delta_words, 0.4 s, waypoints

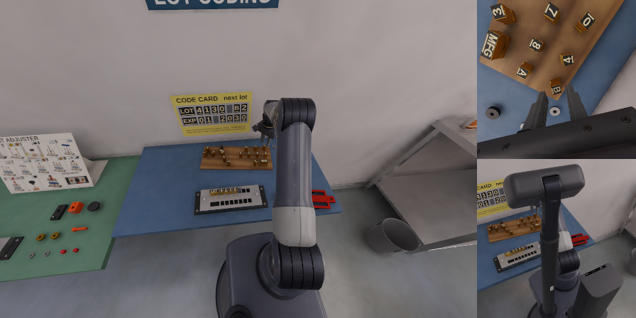R 154 643 655, -1 100 0, -72 -1 69, 30. Base. Head -6 50. Camera 713, 0 77 64, 100 0 0

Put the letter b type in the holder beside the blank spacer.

R down 30 tipaway 0 B500500500
